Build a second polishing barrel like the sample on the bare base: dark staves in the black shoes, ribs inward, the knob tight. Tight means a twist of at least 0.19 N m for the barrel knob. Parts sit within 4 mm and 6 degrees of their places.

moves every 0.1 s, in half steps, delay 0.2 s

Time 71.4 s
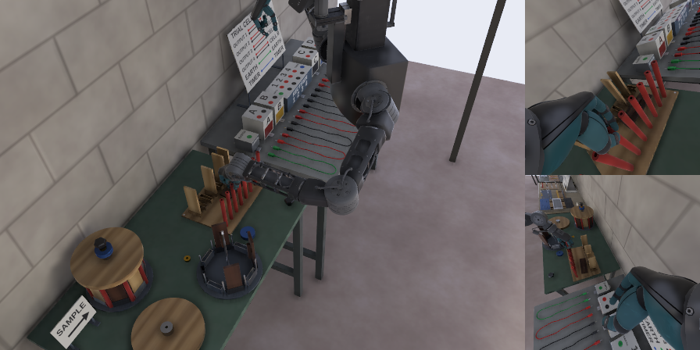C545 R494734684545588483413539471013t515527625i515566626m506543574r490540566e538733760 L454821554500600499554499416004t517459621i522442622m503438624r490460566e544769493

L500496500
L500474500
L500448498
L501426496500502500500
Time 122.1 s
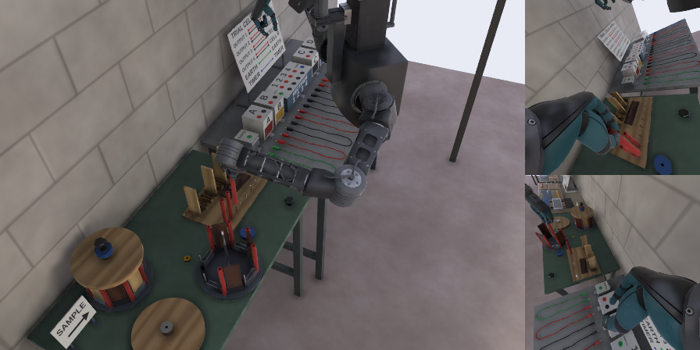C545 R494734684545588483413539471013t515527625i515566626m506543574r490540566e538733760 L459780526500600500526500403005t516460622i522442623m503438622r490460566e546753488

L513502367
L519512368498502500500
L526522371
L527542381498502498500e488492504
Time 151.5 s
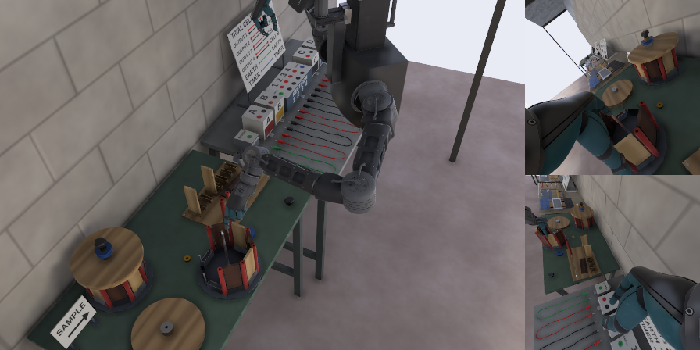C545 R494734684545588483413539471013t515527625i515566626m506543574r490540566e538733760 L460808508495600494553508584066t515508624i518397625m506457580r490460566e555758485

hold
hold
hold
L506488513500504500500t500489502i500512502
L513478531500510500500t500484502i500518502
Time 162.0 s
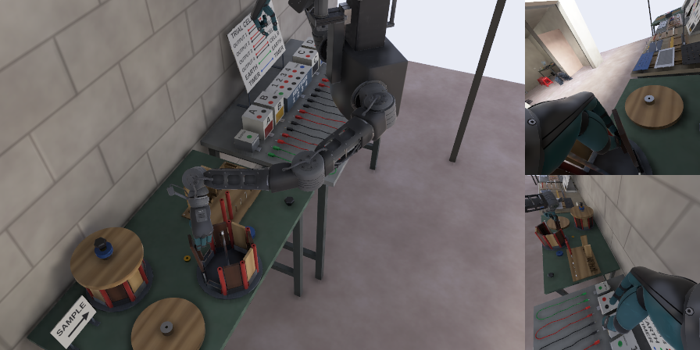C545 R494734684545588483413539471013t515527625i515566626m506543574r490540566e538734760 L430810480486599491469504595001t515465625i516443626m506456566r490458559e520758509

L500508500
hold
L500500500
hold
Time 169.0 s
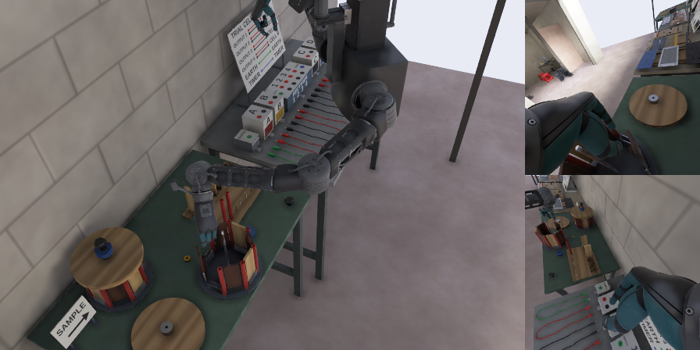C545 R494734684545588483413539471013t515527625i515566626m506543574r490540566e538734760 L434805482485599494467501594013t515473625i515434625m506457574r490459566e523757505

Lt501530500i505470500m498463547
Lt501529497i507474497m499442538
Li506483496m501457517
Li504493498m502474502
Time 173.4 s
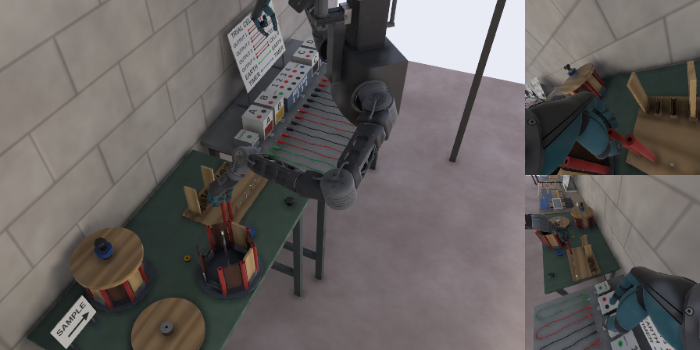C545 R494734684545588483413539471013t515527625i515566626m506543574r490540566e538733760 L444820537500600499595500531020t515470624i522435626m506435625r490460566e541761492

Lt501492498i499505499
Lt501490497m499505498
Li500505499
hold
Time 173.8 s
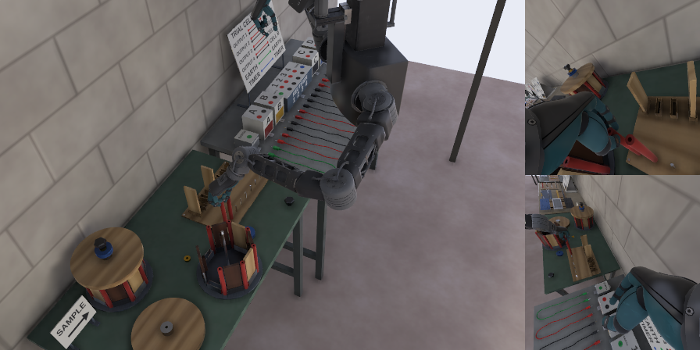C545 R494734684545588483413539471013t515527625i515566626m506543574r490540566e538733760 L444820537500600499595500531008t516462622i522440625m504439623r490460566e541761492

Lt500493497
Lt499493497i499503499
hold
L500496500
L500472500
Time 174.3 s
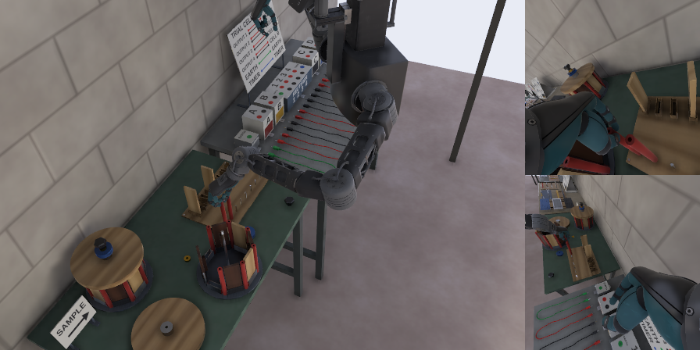C545 R494734684545588483413539471013t515527625i515566626m506543574r490540566e538733760 L444820537500600499595500531005t517460622i522441625m503439623r490460566e541761492

L500446498
L493424495500502500500
L482418490500504500500
L452430475500510500500e482470505
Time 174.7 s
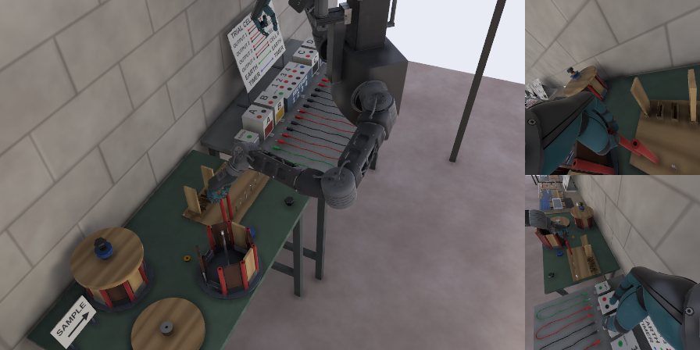C545 R494734684545588483413539471013t515527625i515566626m506543574r490540566e538733760 L444813537500600499595500531005t516460622i522441625m503439623r490460566e541759491

L421450455500518500500e470476515
L409462428500526500500e468480517
L416464409500530500500
L438466390500532502500
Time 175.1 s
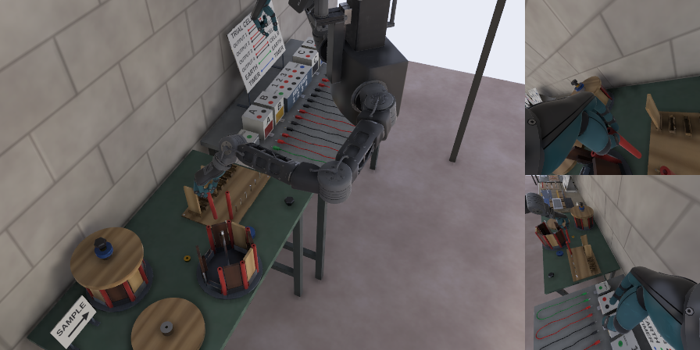C545 R494734684545588483413539471013t515527625i515566626m506543574r490540566e538733760 L433801530501600499597500522005t516460622i522441625m503439623r490460566e538754492

L462468378500534502500
L492472376500532502500
L514478385500526502500
L522502412498518500500
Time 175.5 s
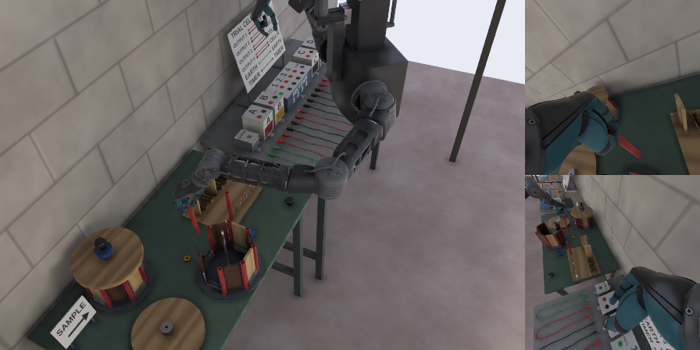C545 R494734684545588483413539471013t515527625i515566626m506543574r490540566e538734760 L422795511501600500600499503005t516460622i522441625m503439623r490460566e535751494

L520524441498510500500
L510534472
L504528489e506506497
L500516500e500496498
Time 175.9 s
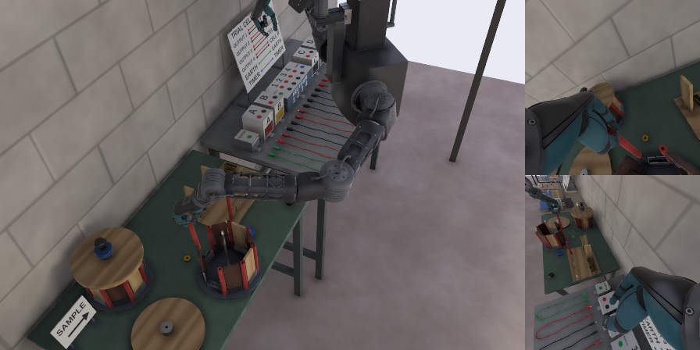C545 R494734684545588483413539471013t515527625i515566626m506543574r490540566e538734760 L425794492500600499599499488005t516460622i522441625m503439623r490460566e538752492

L498506500500500500500e500496500
hold
hold
hold
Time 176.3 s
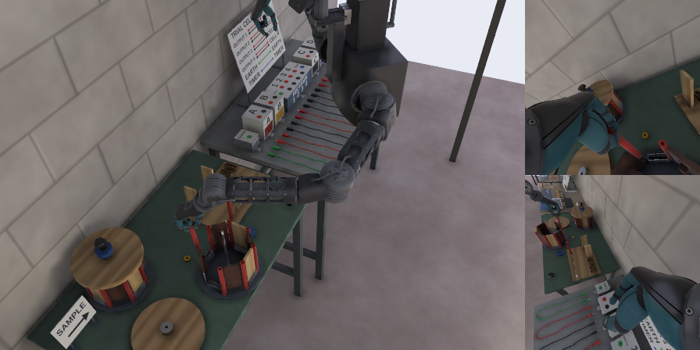C545 R494734684545588483413539471013t515527625i515566626m506543574r490540566e538734760 L426798491500600499599500488005t516460622i522441625m503439623r490460566e539753492

hold
L504502497503500504500
L506504497503500508500
L507506495503500508500
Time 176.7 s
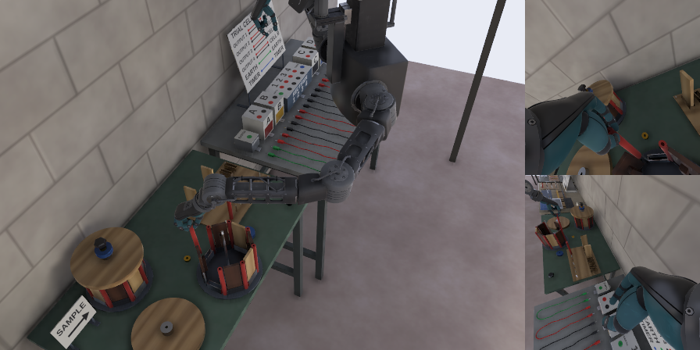C545 R494734684545588483413539471013t515527625i515566626m506543574r490540566e538733760 L426798491500600499599500488005t516460622i522441625m503439623r490460566e539753492

L507506495503500508500
L503508495
L502510498502500502500
L500512500
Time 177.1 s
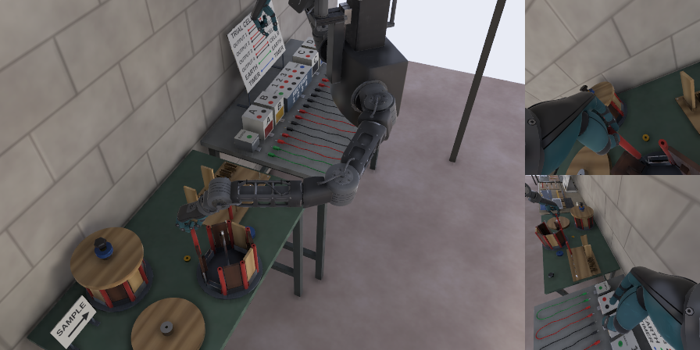C545 R494734684545588483413539471013t515527625i515566626m506543574r490540566e538733760 L427799490495600501599505488005t516460622i522441625m503439623r490460566e542754490

L500512500
L500514500
L500514500
hold
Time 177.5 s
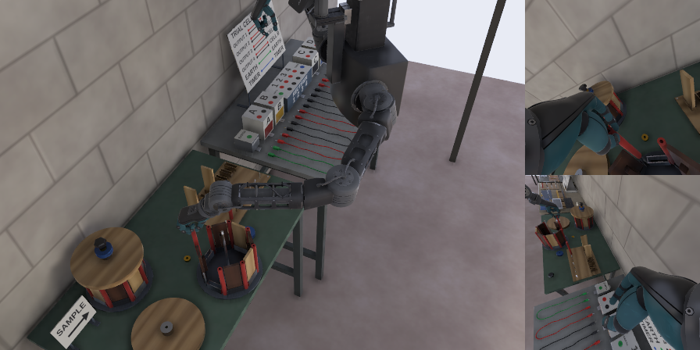C545 R494734684545588483413539471013t515527625i515566626m506543574r490540566e538733760 L427801490495600502599506488005t516460622i522441625m503439623r490460566e543755490

hold
hold
L498510500
L498522500
L498540500
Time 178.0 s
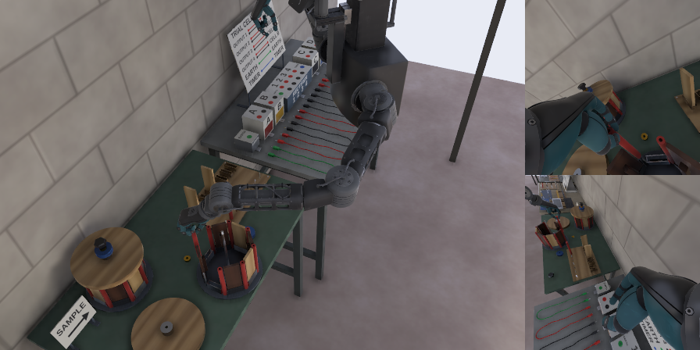C545 R494734684545588483413539471013t515527625i515566626m506543574r490540566e538733760 L427803490495600502599506488005t516460622i522441625m503439623r490460566e543756490

L500550500
L500558500
L500558500
L500550500
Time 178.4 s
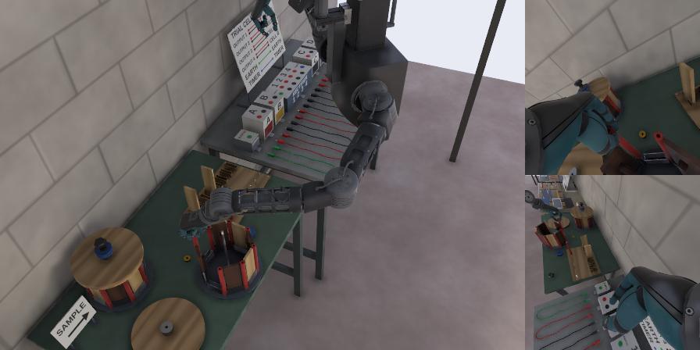C545 R494734684545588483413539471013t515527625i515566626m506543574r490540566e538733760 L427810490495600502599506488005t516460622i522441625m503439623r490460566e542759491

L500536500
L500518500
hold
hold
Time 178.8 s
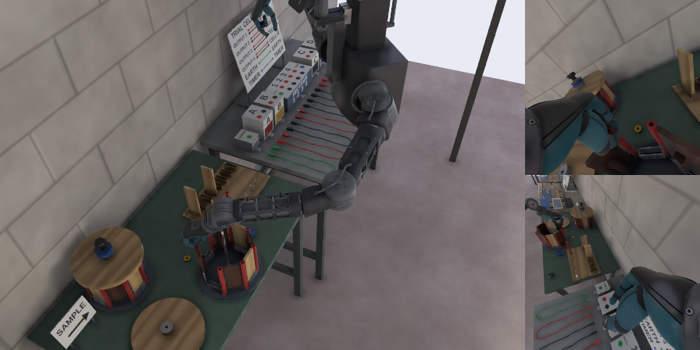C545 R494734684545588483413539471013t515527625i515566626m506543574r490540566e538733760 L427820490495600502599505488005t516460622i522441625m503439623r490460566e542763492

L500500500t500495498i500502499m500503499
L500496500t500498500i500501500m500501500
L500474500t500501500i500499500m500499500
L503450504t500503500i500497500m500497500
L509442523500498498500t500504500i500496500m500496500e514472486
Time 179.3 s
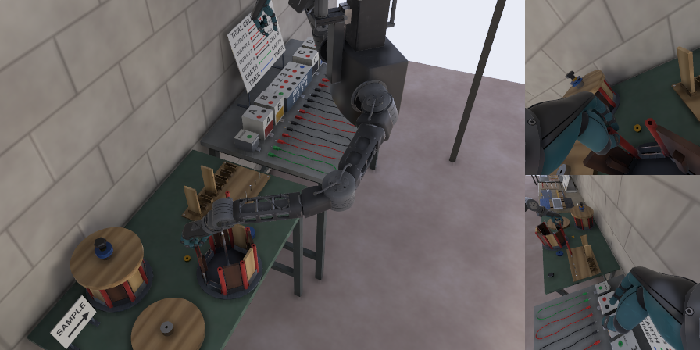C545 R494734684545588483413539471013t515527625i515566626m506543574r490540566e538733760 L427820490495600502599505488006t516461622i522441625m503438624r490460566e542763492

L521454549500496498500e521472481
L534474584500494498500t500506501i500496501m501499501
L544490607499492496500t499507501i501497500m502500501
L548496620499490494500t499507501i501497500m503499501
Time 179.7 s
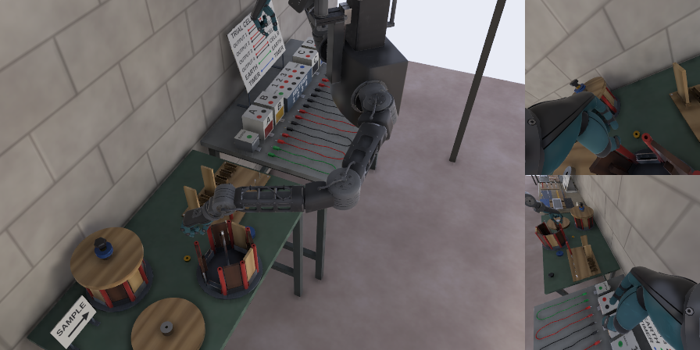C545 R494734684545588483413539471013t515527625i515566626m506543574r490540566e538733760 L429810497495600502599505490014t516465622i522437625m503434624r490460566e544758489

L548498624497488496500t499505501i501498500
L548498624499486496500
L550500622499488494500
L545502615499490496500i501500500e477502511
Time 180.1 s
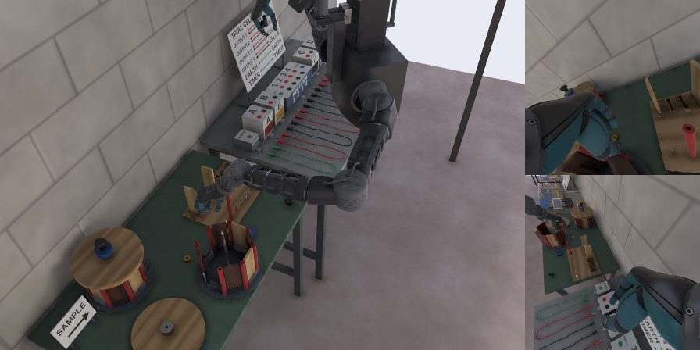C545 R494734684545588483413539471013t515527625i515566626m506543574r490540566e538733760 L438809518497600500600503496023t515472624i523433625m506434625r490460566e549757487

L539512599499492496500
L526532567
L515552536500498498500
L506552513
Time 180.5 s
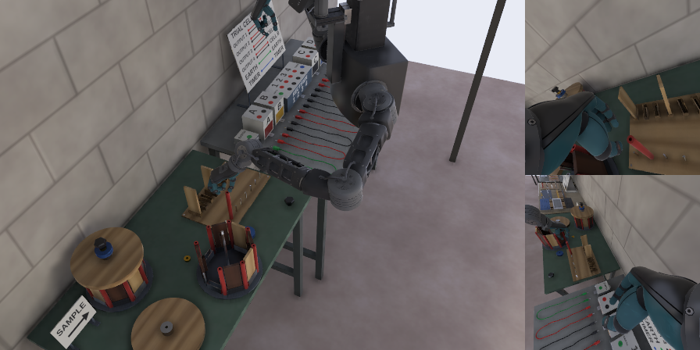C545 R494734684545588483413539471013t515527625i515566626m506543574r490540566e538733760 L447810541499600499600501504025t515473624i524433625m506433625r490460566e546758489

L503542504
L500522498
L500508500
hold
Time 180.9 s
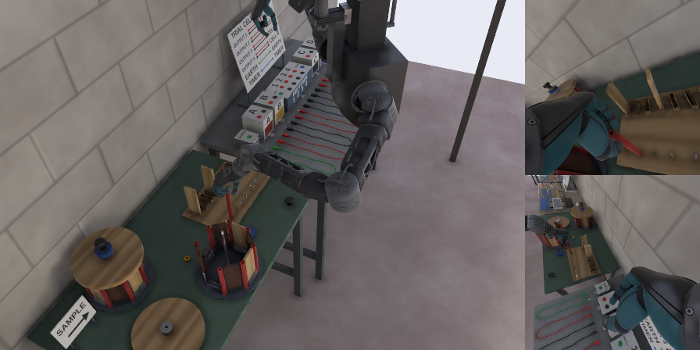C545 R494734684545588483413539471013t515527625i515566626m506543574r490540566e538733760 L449820546500600499600500505025t515473624i524433625m506433625r490460566e545763490

hold
L500500500t499498501i498502500m499502500
Lt501491498i498505499m499505498
Lt501490498
Lt502490498i500505499m499505498
Lt501492498i500505498m499505498
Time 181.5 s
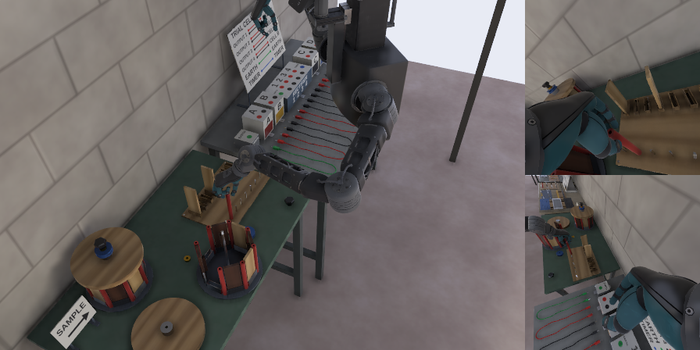C545 R494734684545588483413539471013t515527625i515566626m506543574r490540566e538733760 L449820546500600499600500505020t515471624i522435625m505435624r490460566e545763491

Lt501492498
Lt501490497i499505499m500504498
Lt500490497i499505499m500504498
Lt500491497i499505498
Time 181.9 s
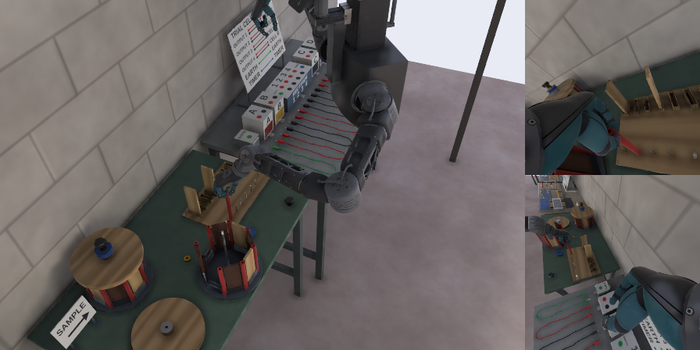C545 R494734684545588483413539471013t515527625i515566626m506543574r490540566e538733760 L449820546500600499600500505007t516462622i522440623m504440622r490460566e545763491

hold
hold
L500474500
L500446498
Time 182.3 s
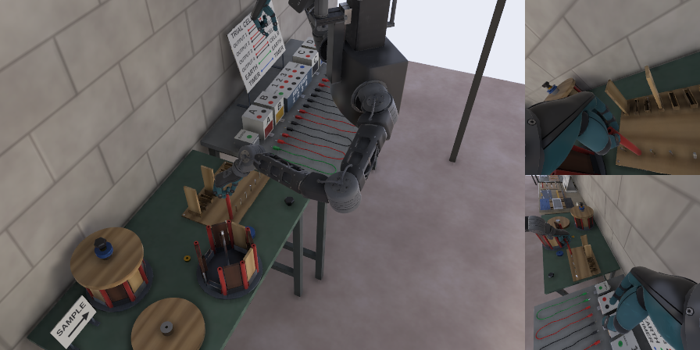C545 R494734684545588483413539471013t515527625i515566626m506543574r490540566e538733760 L449820546500600499600500505006t517461622i522440624m503440622r490460566e545763491

L497418492500498500500
L496408484e501458490
L491398463500494500500
L485398440500492500500
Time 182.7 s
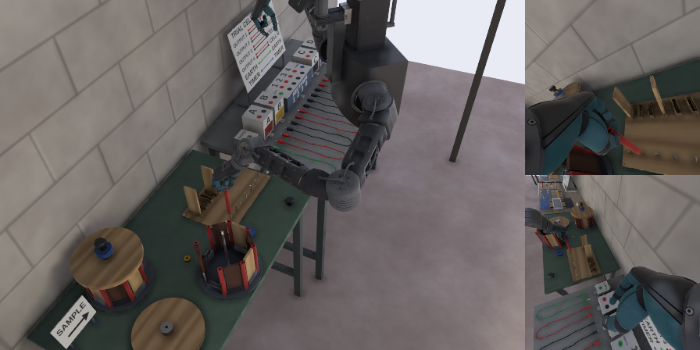C545 R494734684545588483413539471013t515527625i515566626m506543574r490540566e538733760 L449809545500600499600500506006t517461622i522440623m503440622r490460566e545760490

L481402422500488500500
L480406416500486500500
L477412410500482498500
L476416404500480498500
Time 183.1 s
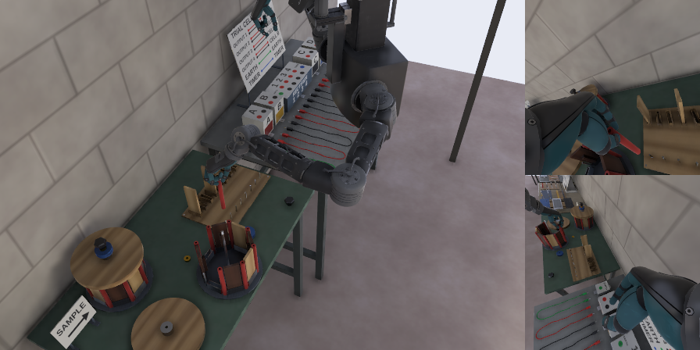C545 R494734684545588483413539471013t515527625i515566626m506543574r490540566e538733760 L446788532500600499599500512006t517461622i522440623m503440622r490460566e546752487

L475424401500478500500
L475430397500476500500e494470501
L474438393500474500500e493470505
L472444389498474500500
